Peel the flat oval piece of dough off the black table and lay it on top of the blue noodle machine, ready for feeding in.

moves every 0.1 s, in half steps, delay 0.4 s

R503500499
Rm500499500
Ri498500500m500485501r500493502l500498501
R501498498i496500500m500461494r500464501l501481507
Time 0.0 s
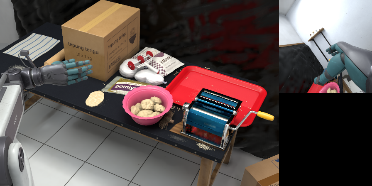C537 R453680530576506564562465430093t515490622i521603619m504605623r487605619l472601598e402685492

Ri495500500m501442477r501442485l504457503
Rm502449466r503439464l509440482
Rm502471471r504462462l509452467
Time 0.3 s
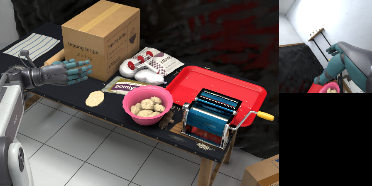C537 R453681530576506564562465430093t515490622i521603619m504604623r487605620l472601598e402685492

Rm501490484r503484472
Rm501497493r501496490l502495487
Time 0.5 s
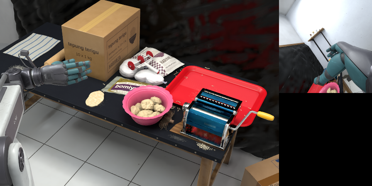C537 R453680530576506564562465430085t515490622i518603619m504577621r487583623l472590603e402685492

Rr500499497l501499498
R503504499r500500498l501499498
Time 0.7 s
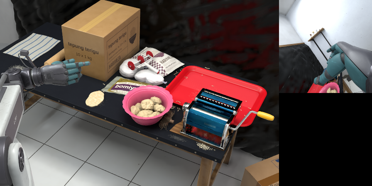C537 R453680530576506564562465430068t515490622i516603619m505542598r490540598l477547595e402685492

R503512499e499514502
R504526498e499526502
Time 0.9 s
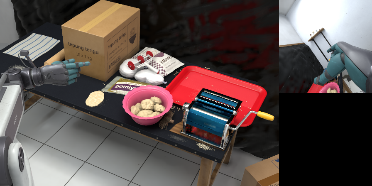C537 R453680530576506564562465430065t515490622i516603619m506537589r491532582l481534575e402685492

R503538499r500500498l501500498e500540500
R501548498e499548502
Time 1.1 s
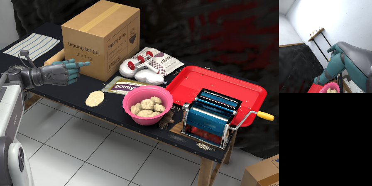C537 R453680530576506564562465430065t515490622i516603619m506536587r491532581l481534574e402685492

R501552498e499552502
R501550498e499550502
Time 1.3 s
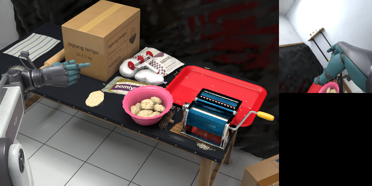C537 R453683530576506564562465430065t515490622i516603619m507536587r491532580l481533572e402686492

R503548499e499548502
R503540499e499540502
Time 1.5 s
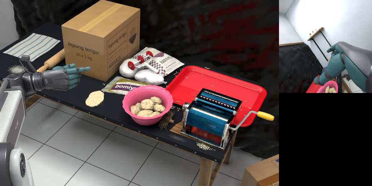C537 R453687530576506564562465430065t515490622i516603619m507536587r491532579l481533571e402690492

R503530499e498534499
R501534498e500536500
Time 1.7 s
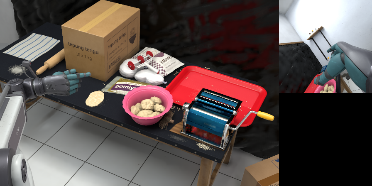C537 R453693530576506565562465430065t515490622i516603619m507536587r491532578l482533571e402695492

R501536498e500538500
R503540499e500542500
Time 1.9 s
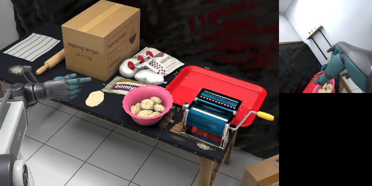C537 R453698530576506564562465430065t515490622i516603619m507536587r491532578l482533571e402700492

R503538499e502540501
R503538499e500540500
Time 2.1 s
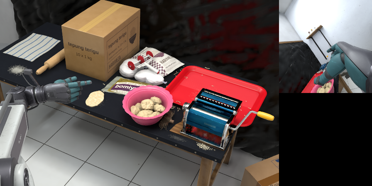C537 R453701530576506564562465430065t515490622i516603619m507536587r491532578l482533571e402704492

R501534498e500536500
R501536498e500538500
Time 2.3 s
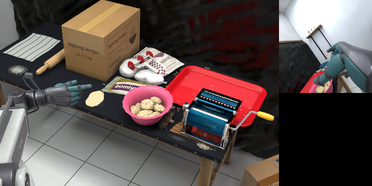C537 R453705530576506564562465430065t515490622i516603619m507536587r491532578l482533571e402708492

R501536498e500538500
R503528499e500532500
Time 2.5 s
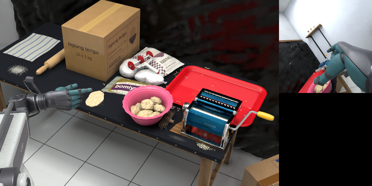C537 R453709530576506564562465430065t515490622i516603619m507536587r491532578l482533571e402712492

R503514499e500518500
hold
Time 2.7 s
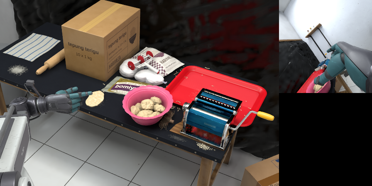C537 R453713530576506564562465430065t515490622i516603619m507536587r491532578l482533571e402716492

hold
hold
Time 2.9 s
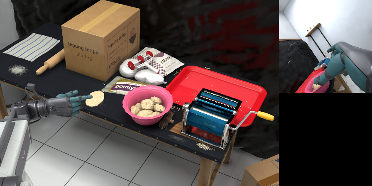C537 R453717530576506564562465430065t515490622i516603619m507536587r491532578l482533571e402720492

hold
hold
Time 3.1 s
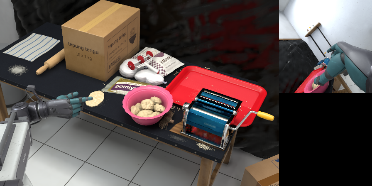C537 R453718530576506564562465430065t515490622i516603619m507536587r491532578l482533571e402722492

R502502501497500501500t500504500i499497501
R502506508492498502500t500508500i499494502
R501510517483496501500t500510500i500491503
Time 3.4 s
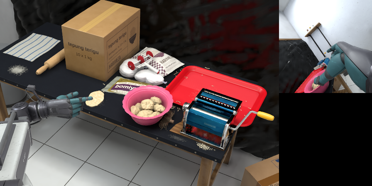C537 R453718530576506564562465430065t515490622i516603619m507536587r491532578l482533571e402722492

R501514524474494502500t500511500i500490503
R501520532467492502500t500511500i500490502
R498524539461490501500t500503500i500497500
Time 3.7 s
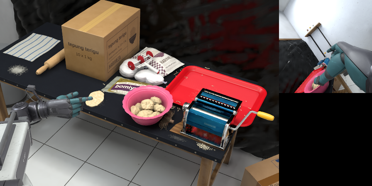C537 R453718530576506564562464430064t515491622i516603619m507536587r491532578l482533571e402722492

R497526544458488499500t500512500i500488501m500499498r500499497l501499498
R499528545458486499500t500499500i500499500m499500500r500500499l501500500
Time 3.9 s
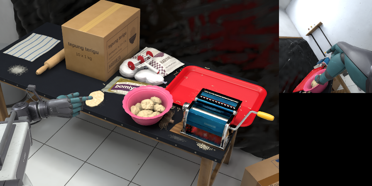C537 R453719532575510565563461433054t515497622i515597620m507536587r491532578l482533571e402722492

R499528545458486499500t500501500i500498501m500500501
R499528545456488497500t500499500r500500501
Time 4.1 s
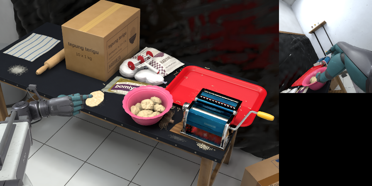C537 R453721535574518565565454439045t515504622i515591622m507536587r491532578l482533571e402722493

R499526545457486496500l500500501
R499528545458486494500
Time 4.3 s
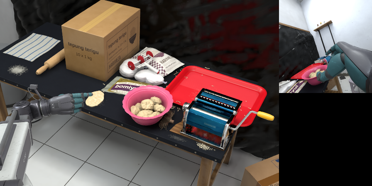C537 R452725540571528564567445450040t515507622i515588622m507536586r491532578l482532570e402723495

R499528545459486492500
R498528547459484492500
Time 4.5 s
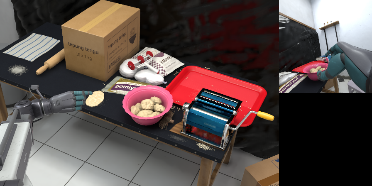C537 R452728545568537563569438462038t515508622i515586623m506536586r491532578l482532570e403723497

R498528547459484492500
R497528548459482490500
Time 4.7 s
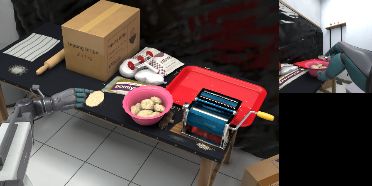C537 R452731550566546559569432475037t515509622i515586623m507536587r491532578l482532570e403723499

R497530548460482488500
R498530547462482489500
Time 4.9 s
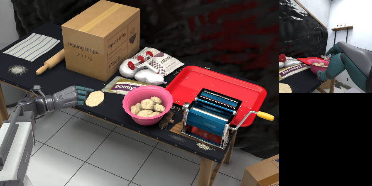C537 R451735554565552555568427489037t515509622i515586623m507536587r491531578l481532571e404724502

R498530547463482487500
R496530546464480486500
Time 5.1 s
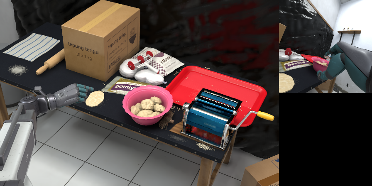C537 R451738559564558550566425504037t515509622i515586623m507536587r491531578l481532571e405724505

R496530546464480486500
R496530546465480484500
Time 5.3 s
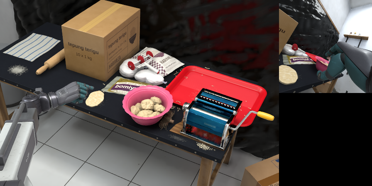C537 R451741564563563545562424519037t515509622i515586623m507536587r491531578l481532571e405725508

R498526539470482487500
R498520532476486489500
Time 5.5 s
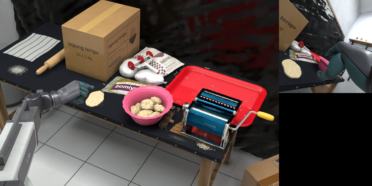C537 R450745569564566540557425534037t515509622i515586623m507536587r491531578l481532571e406726512

R500512522484490492500
R501508513491492496500
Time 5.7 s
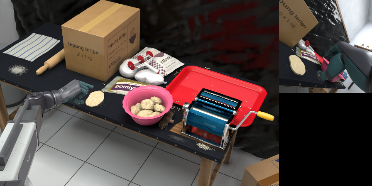C537 R450748574565567536550427547037t515509622i515586623m507536587r491531578l481532571e407728515

R501504506497496498500
hold
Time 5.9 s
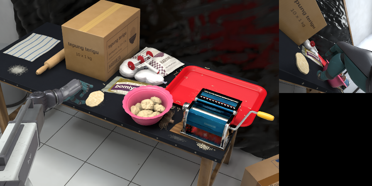C537 R449751578566568532542431559037t515509622i515586623m507536587r491531578l482532571e408729518

hold
hold
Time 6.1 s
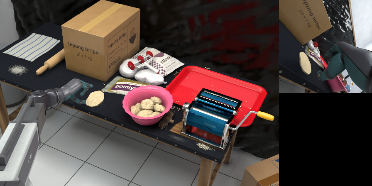C537 R449753581567568530538434565037t515509622i515586623m507536587r491531578l481532571e408730521

hold
hold
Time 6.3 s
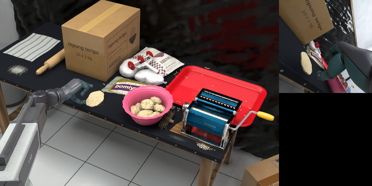C537 R449753582567568530536435567037t515509622i515586623m507536587r491531578l481532571e409730521

R504498498
hold
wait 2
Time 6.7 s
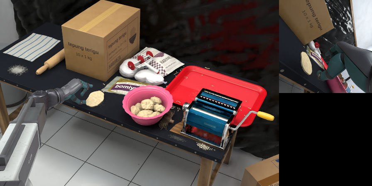C537 R449753582568567530536434566037t515509622i515586623m507536587r491531578l481532571e409730521

R501506498t500498500i500502500
R501514498
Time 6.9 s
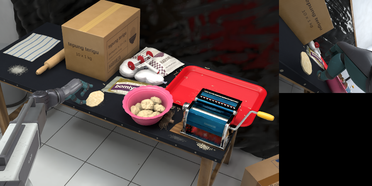C537 R449753582568567530536434566037t515509622i515586623m507536587r491531578l481532571e409730521

R501528498
R499542497
R499554497
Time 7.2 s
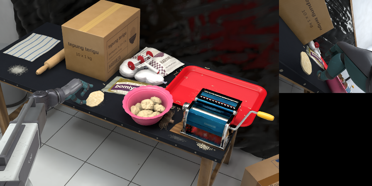C537 R449753582568567530536434566037t515509622i515586623m507536587r491531578l481532571e409730521

R501560498
R502558497499500502500
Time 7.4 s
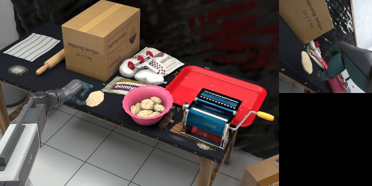C537 R449755581568567530536434566039t515508622i515587623m507536587r491531578l481532571e409731521

R502550497498500503500
R503534499
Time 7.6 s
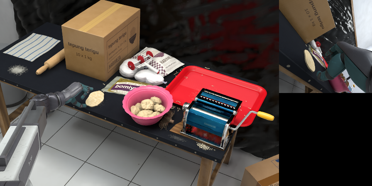C537 R449759581568567530536434566039t515507622i515587623m507536587r491531578l481532571e409735521

R502522501
hold
